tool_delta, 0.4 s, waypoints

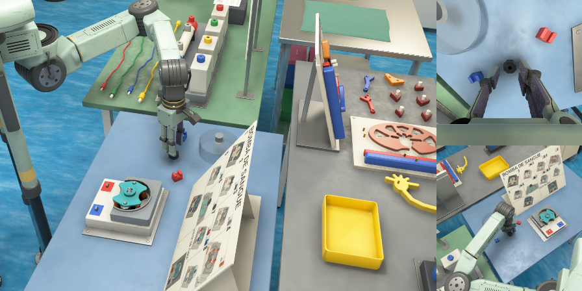R -78 922 1055, 0 100 0, -55 0 -83, 38. Base. Camera 975, 4 66 75, 100 -6 0

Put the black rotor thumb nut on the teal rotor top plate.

R500502527500500499500 B500500500
